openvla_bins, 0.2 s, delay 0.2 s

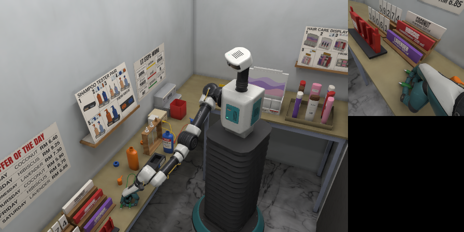R -241 499 1533, 3 96 28, -100 2 4, 0, tips 18 35 105, 19 57 107, 6 44 69, -10 40 61, -20 39 55. Base. Camera 1264, -4 -82 -57

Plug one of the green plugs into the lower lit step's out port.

128 124 126 128 128 128 0 129 132 127 129 125 127 128 128 127 128 128 128 128 129 128 128 128 128
